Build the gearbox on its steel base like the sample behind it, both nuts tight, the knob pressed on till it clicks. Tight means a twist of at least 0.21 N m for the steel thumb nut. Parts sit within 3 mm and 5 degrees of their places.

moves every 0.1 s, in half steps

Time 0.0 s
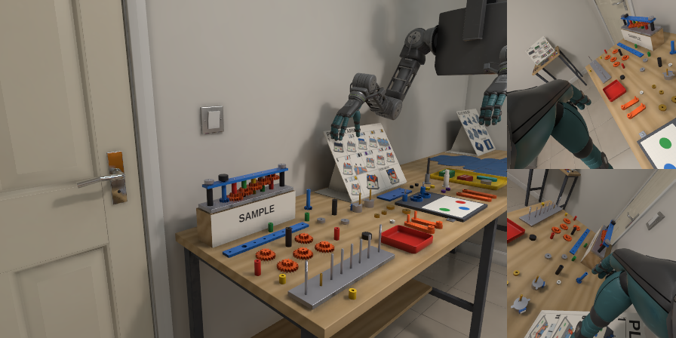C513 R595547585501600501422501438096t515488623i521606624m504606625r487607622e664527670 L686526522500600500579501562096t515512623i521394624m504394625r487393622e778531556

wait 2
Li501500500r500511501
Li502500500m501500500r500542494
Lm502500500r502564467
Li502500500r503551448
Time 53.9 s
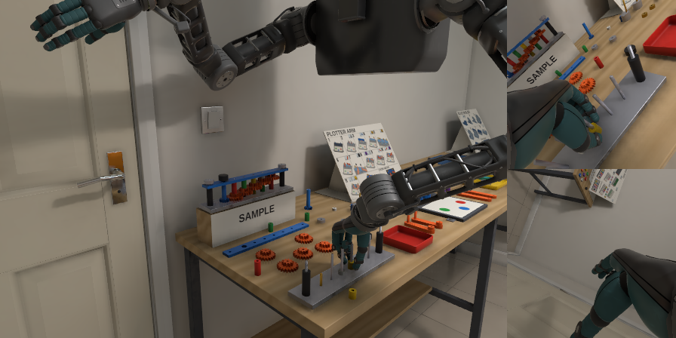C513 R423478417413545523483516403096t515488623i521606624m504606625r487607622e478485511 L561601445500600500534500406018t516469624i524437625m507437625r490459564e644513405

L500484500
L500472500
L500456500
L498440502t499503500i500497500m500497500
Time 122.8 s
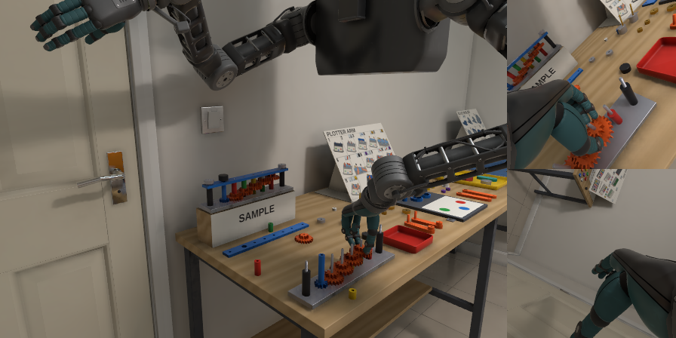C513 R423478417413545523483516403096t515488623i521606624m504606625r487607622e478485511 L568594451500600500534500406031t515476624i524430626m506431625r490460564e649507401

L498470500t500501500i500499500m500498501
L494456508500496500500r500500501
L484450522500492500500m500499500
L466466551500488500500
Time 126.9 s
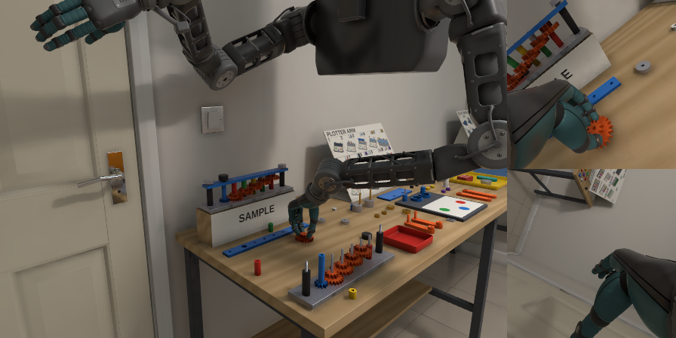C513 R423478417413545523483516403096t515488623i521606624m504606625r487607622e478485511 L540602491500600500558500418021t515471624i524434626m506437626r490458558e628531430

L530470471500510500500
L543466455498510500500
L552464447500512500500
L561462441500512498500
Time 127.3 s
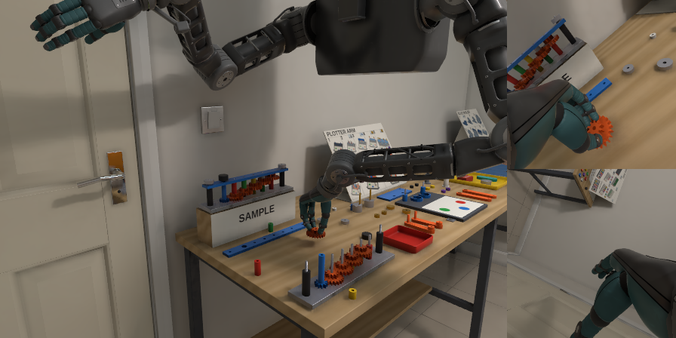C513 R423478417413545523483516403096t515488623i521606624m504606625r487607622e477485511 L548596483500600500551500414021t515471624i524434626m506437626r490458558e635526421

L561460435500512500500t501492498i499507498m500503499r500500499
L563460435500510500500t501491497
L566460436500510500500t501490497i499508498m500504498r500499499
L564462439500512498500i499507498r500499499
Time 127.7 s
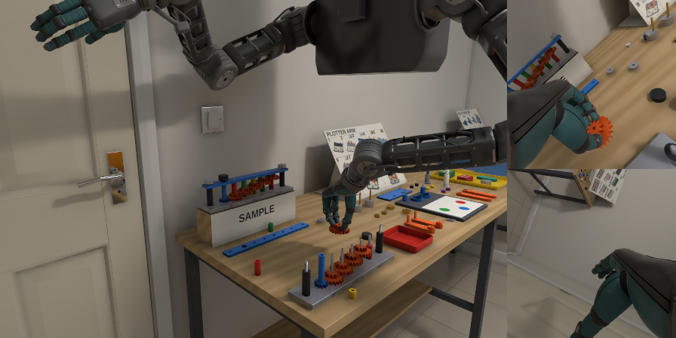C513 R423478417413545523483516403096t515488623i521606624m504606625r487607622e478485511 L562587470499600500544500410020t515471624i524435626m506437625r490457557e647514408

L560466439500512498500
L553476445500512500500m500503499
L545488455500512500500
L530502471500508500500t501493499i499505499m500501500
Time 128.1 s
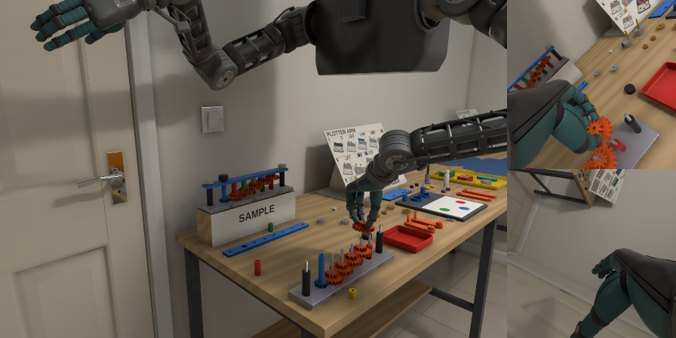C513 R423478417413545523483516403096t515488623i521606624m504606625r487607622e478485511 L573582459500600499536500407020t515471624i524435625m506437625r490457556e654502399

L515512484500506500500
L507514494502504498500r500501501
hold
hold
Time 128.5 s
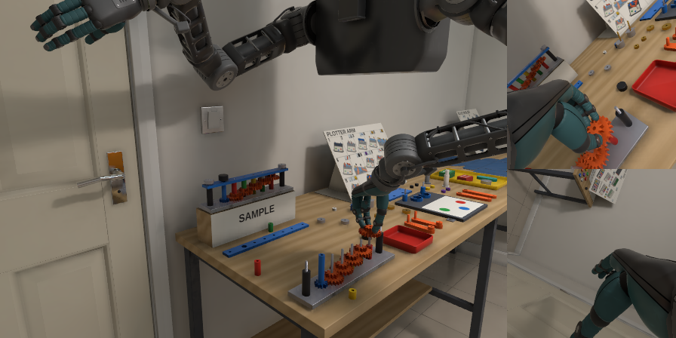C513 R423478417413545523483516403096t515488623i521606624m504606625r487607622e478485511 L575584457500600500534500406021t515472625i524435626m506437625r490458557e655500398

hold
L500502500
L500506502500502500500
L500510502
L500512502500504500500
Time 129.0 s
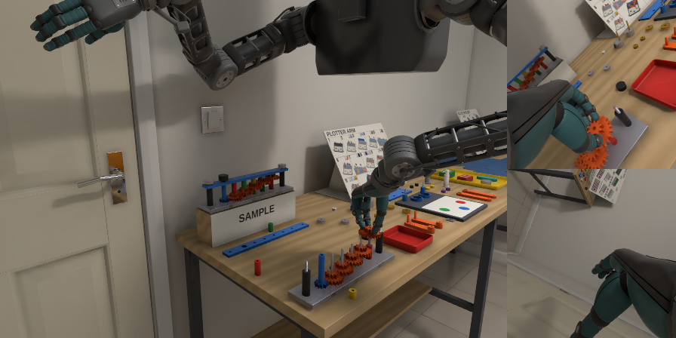C513 R423478417413545523483516403096t515488623i521606624m504606625r487607622e478485511 L575585457500600500533500406021t515472625i524435626m506437625r490458557e654501399

L500512500
L500510500
L500506500
hold
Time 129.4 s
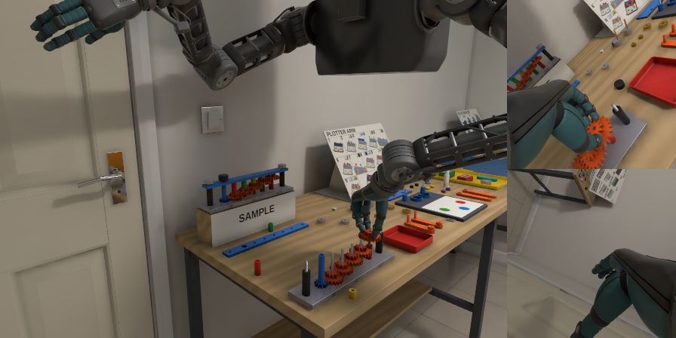C513 R423478417413545523483516403096t515488623i521606624m504606625r487607622e478485511 L575587457500600500532500405021t515472625i524435626m506437625r490458557e654502399

hold
hold
L500516500
L500528500
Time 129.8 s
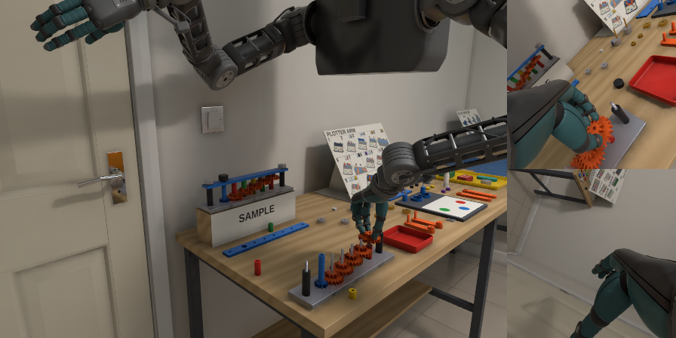C513 R423478417413545523483516403096t515488623i521606624m504606625r487607622e478485511 L575589457500600500532500405021t515472625i524435626m506437625r490458557e654503399

L500526502
L500516500
hold
hold
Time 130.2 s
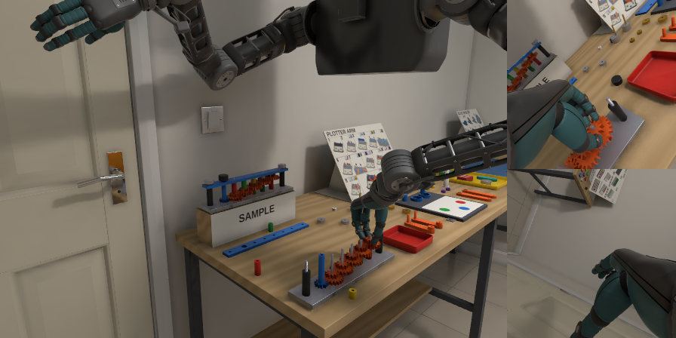C513 R423478417413545523483516403096t515488623i521606624m504606625r487607622e478485511 L575592457500600500532500405021t515472625i524435626m506437625r490458557e653504401

hold
Lt500494499i499504499
Lt500498500i500501500m500501500
Lt500501500i500499500m500499500
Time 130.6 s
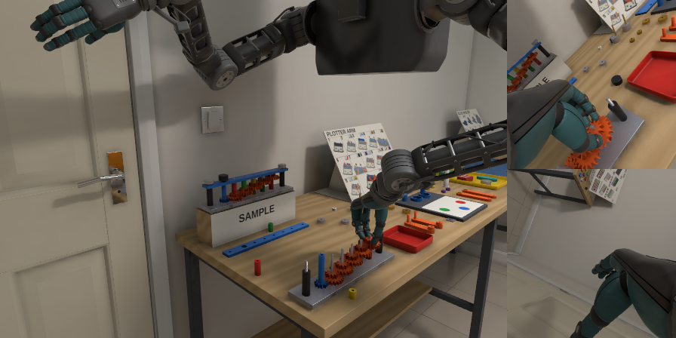C513 R423478417413545523483516403096t515488623i521606624m504606625r487607622e478485511 L575592457500600500532500405022t515472625i524434626m506437626r490458557e653504401

L500500500t500503500i500497500m500496500
Lt500505500i500495500m500494500
Lt500505500m500494500r500501504
Lt500502500i500498500r500502506
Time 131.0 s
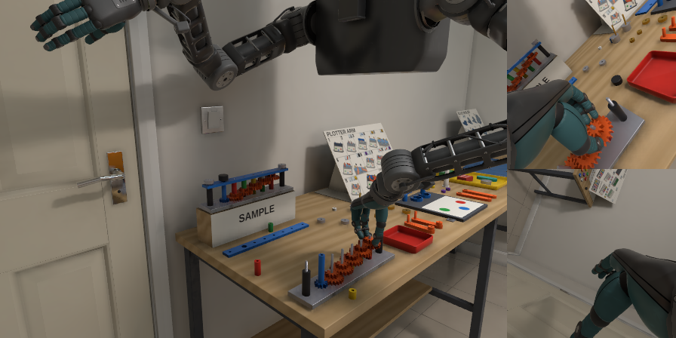C513 R423478417413545523483516403096t515488623i521606624m504606625r487607622e478485511 L575592457500600500532500405032t515477625i524429626m506431626r490458559e653504400

Lm500499500r500502506
Lr500501505
L500498500
L500494500r500500502
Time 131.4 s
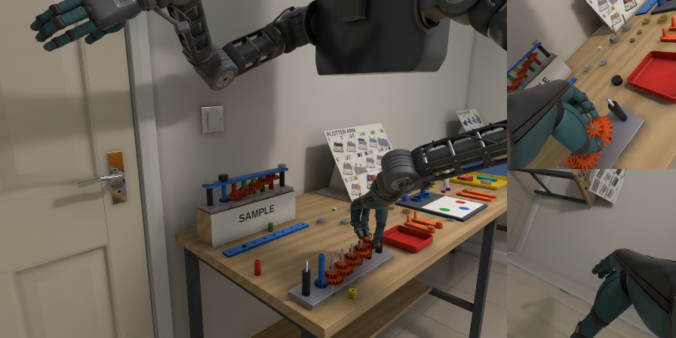C513 R423478417413545523483516403096t515488623i521606624m504606625r487607622e478485511 L576591457500600500532500405032t515477625i524430626m506430626r490460565e653504400

L500482500
L496470499t500498500i499502500m500501500r500500501
L479462497t501494499i499504499m500503499r500499500
L456464494t500496500i500504500m500504500r500500501
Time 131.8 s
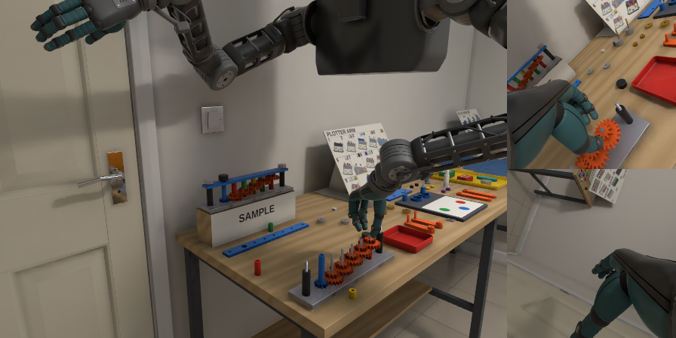C513 R423478417413545523483516403096t515488623i521606624m504606625r487607622e478485511 L573585457500600500532500405026t515474624i523432625m506432625r490460566e653503399

L424480488500498500500t500495499i500503499m500502499r500500499
L400498485t500501500i500501500m500499500r500501500
L390510484t500501500m500501500
L388514484t500501500r500500501
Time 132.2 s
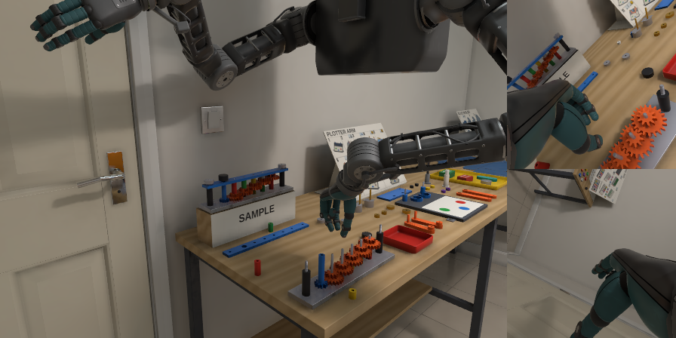C513 R423478417413544523483516403096t515488623i521606624m504606625r487607622e478485511 L553585453500600500532500405024t515473624i524434625m506433625r490460566e640511401

L389516482
L390516484
L390516484
L388516484500498500500
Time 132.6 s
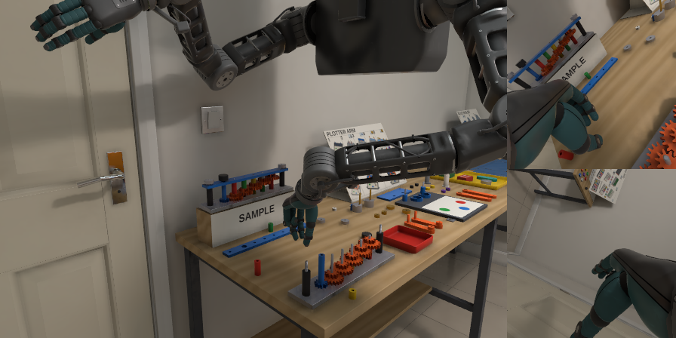C513 R423478417413545523483516403096t515488623i521606624m504606625r487607622e478485511 L529588450501600500532500405023t515472624i524434625m506434625r490460566e620518405

L392516483
L396516484498498502500
L411516485
L428516489
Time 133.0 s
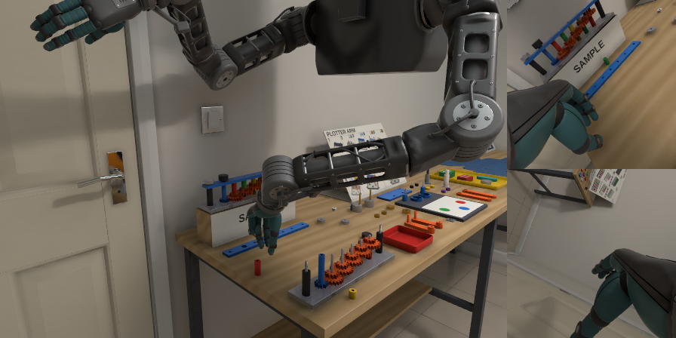C513 R423478417413544523483516403096t515488623i521606624m504606625r487607622e478485511 L509592446500600500533500406023t515472624i524434625m506434625r490460566e600519411

L455518492
L476520495
L491514498
hold
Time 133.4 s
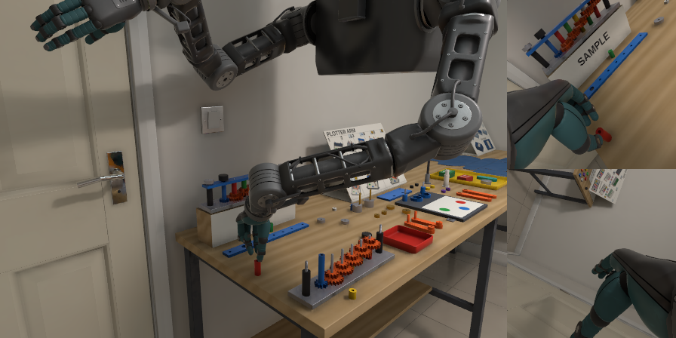C513 R423478417413545523483516403096t515488623i521606624m504606625r487607622e478485511 L504595445500600500533500406023t515472624i524434625m506434625r490460566e593519414

hold
hold
L502518500
L502534498
L502536500
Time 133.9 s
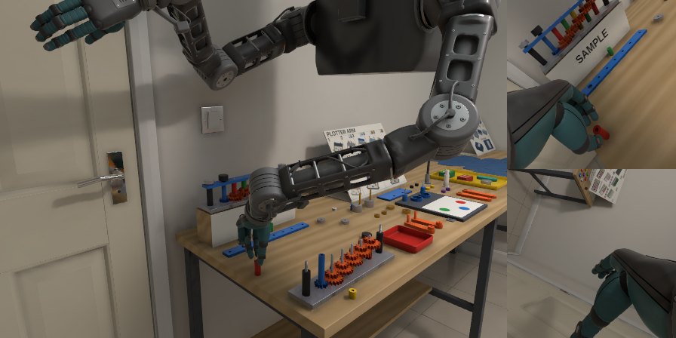C513 R423478417413545523483516403096t515488623i521606624m504606625r487607622e478485511 L504598445500600500533500406023t515472624i524434625m506434625r490460566e592519416

L500524500
L500512500
hold
hold
Lt500496500i500505500m500505500
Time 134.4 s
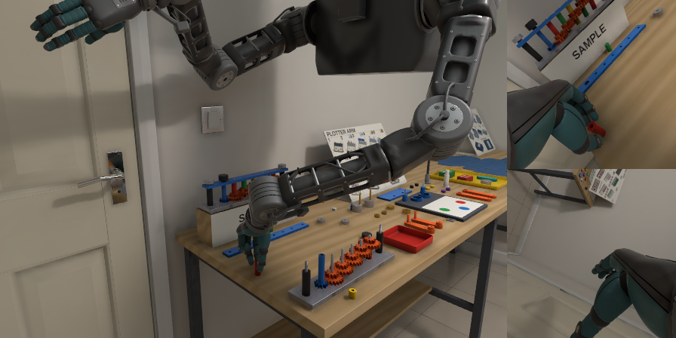C513 R423478417413545523483516403096t515488623i521606624m504606625r487607622e478485511 L504601445500600500533500406023t515472624i524434625m506434625r490460566e591520417

hold
L500502500t500496500i500505500m500505500
Lt500496500i500505500m500505500
Li500504500
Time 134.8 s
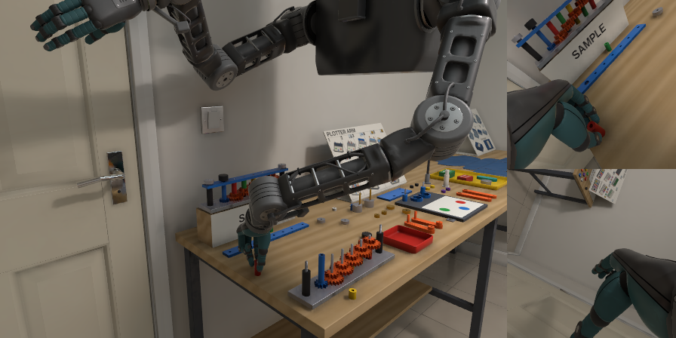C513 R423478417413545523483516403096t515488623i521606624m504606625r487607622e478485511 L504602445500600500533500406013t515468624i524440626m506440625r490460566e591520418

Lt500497500
Lt500498499m500501499r500500499
Lt500494498i499503499m500502499r500500497
hold
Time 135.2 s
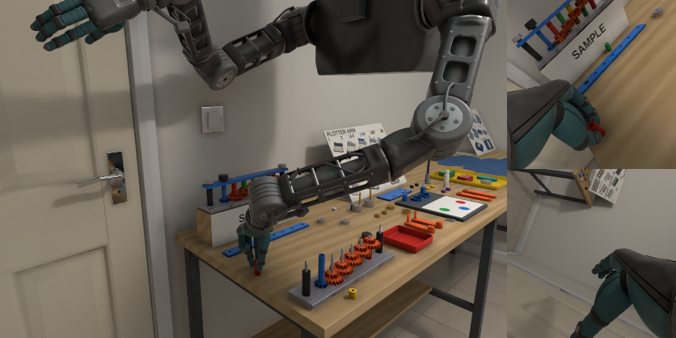C513 R423478417413545523483516403096t515488623i521606624m504606625r487607622e478485511 L504602445500600500533500406010t515466624i524442626m506442625r490460565e591520418

Lt500494499i499504499m500503499r500500497
Lm500504499r500500497
hold
Lt501494498r500500497
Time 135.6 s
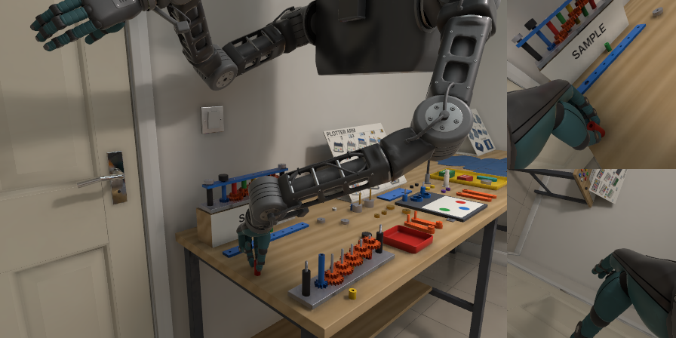C513 R423478417413545523483516403096t515488623i521606624m504606625r487607622e478485511 L504602445500600500533500406009t515466624i523442626m506443625r490460561e591520418

hold
L500498500r500499497
L500490500
L500478500
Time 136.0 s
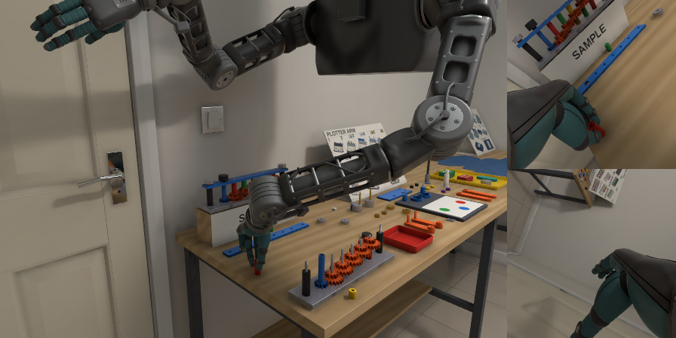C513 R423478417413545523483516403096t515488623i521606624m504606625r487607622e478485511 L504601445500600500533500406008t515466624i523442626m506443625r490459558e591520417

L503462497r500499499
L509450496
L525438490
L542434486
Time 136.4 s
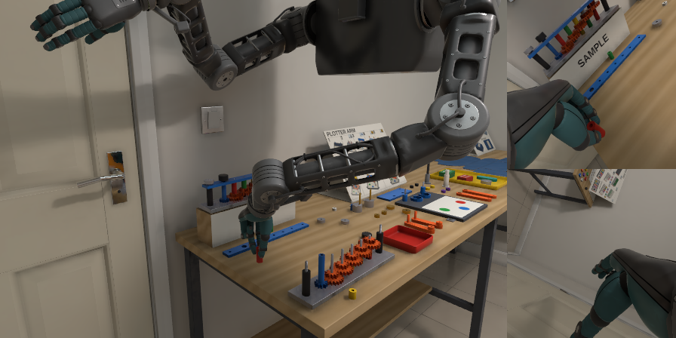C513 R423478417413545523483516403096t515488623i521606624m504606625r487607622e478485511 L506591444500600499533499406008t515466624i523442626m506443625r490458557e596518412

L565444479
L582460473
L592472471
L594478471
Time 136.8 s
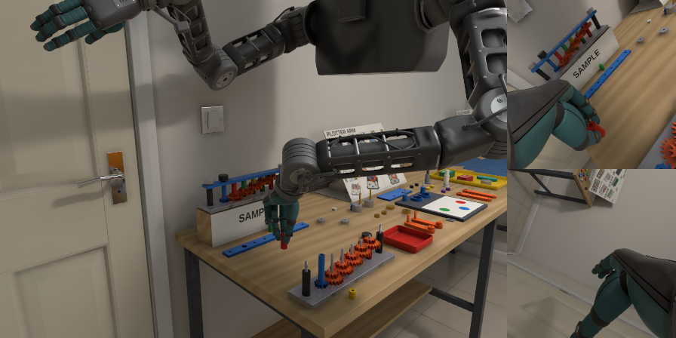C513 R423478417413545523483516403096t515488623i521606624m504606625r487607622e478485511 L522581440499600499534499406008t515466624i523442626m506443625r490458557e614516403

L590482472
L588486472
L577492477e569468476
L561502480e553472482
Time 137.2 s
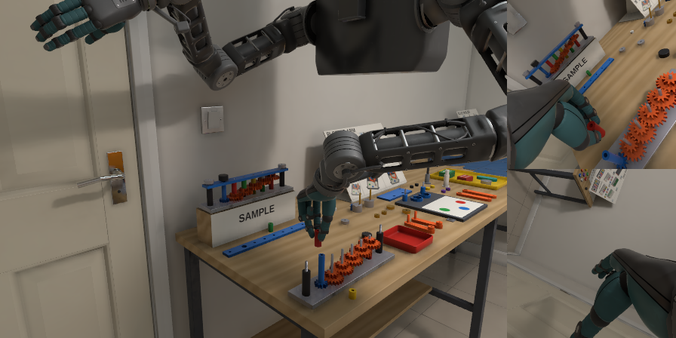C513 R423478417413545523483516403096t515488623i521606624m504606625r487607622e478485511 L540578434500600499533500406008t515466624i523442626m506443625r490458557e631510398

L539514489
L521520495
L510514498
hold
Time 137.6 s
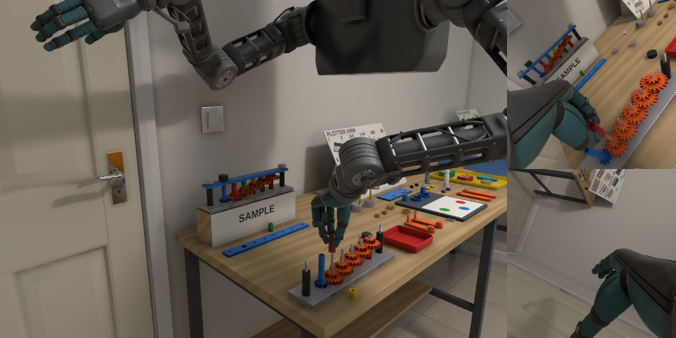C513 R423478417413545523483516403096t515488623i521606624m504606625r487607622e478485511 L546581433500600500533500406008t515466624i523442626m506443625r490458557e636508397

hold
hold
L500504500504500499500
L500508498508498498500
L500510498
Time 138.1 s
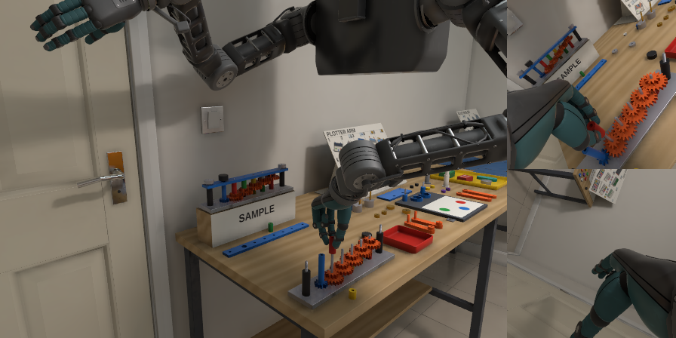C513 R423478417413545523483516403096t515488623i521606624m504606625r487607622e478485511 L546582432500600502534502406008t515466624i523442626m506443625r490458557e635509397

L500510500
L500512502
L502512500
hold
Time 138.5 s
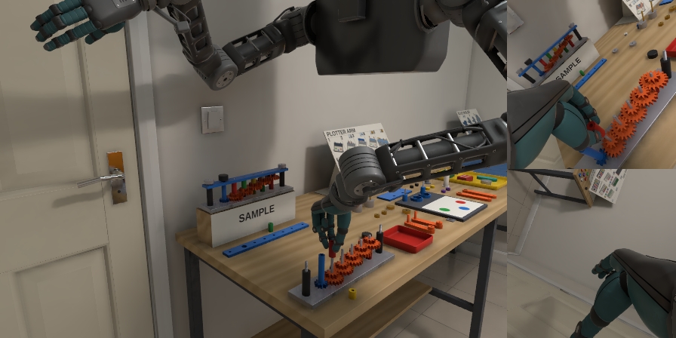C513 R423478417413545523483516403096t515488623i521606624m504606625r487607622e478485511 L546584432501600503534503406008t515466624i523442626m506443625r490458557e635509398

L500502500
hold
hold
L500516500
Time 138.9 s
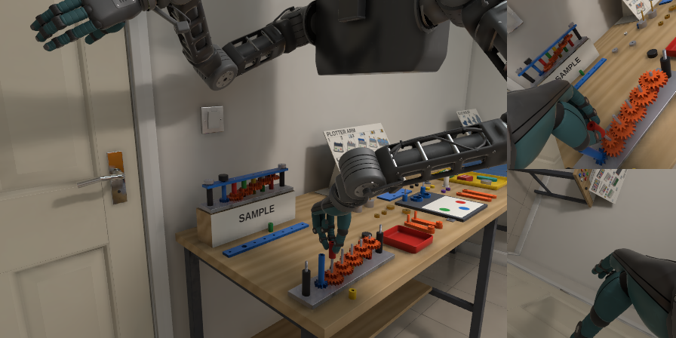C513 R423478417413545523483516403096t515488623i521606624m504606625r487607622e478485511 L546585432501600503534503406008t515466624i523442626m506443625r490458557e635510398

L500532500
L500540502
L500538500
L500528500
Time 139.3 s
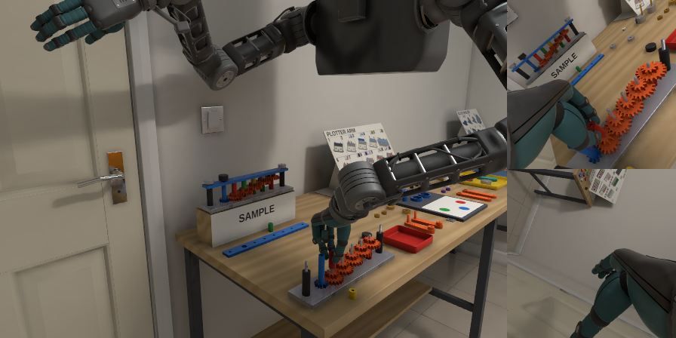C513 R423478417413545523483516403096t515488623i521606624m504606625r487607622e478485511 L546592432501600503534503406008t515466624i523442626m506443625r490458557e633512400

L500516500
hold
hold
L500500500
